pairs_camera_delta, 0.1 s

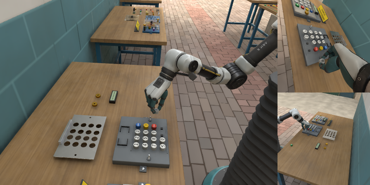R 75 72 833, -2 82 57, -75 36 -55, 7, tips 15 30 124, 15 61 125, 7 44 67, -10 40 59, -21 40 54. Base. Camera 608, 2 -82 -58

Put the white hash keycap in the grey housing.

position x=+7 y=+30 z=-42 rotation rx=+0.1 ry=+0.0 rz=-0.1 grip=-7 thumb thumb_x=+1 thumb_y=+10 thumb_z=-3 index index_x=+1 index_y=-9 index_z=-3 middle middle_x=+0 middle_y=+0 middle_z=-2 ring ring_x=+0 ring_y=+0 ring_z=-1 little little_x=+0 little_y=+0 little_z=-2 | base forward=+0 left=+0 turn_left=+0.0
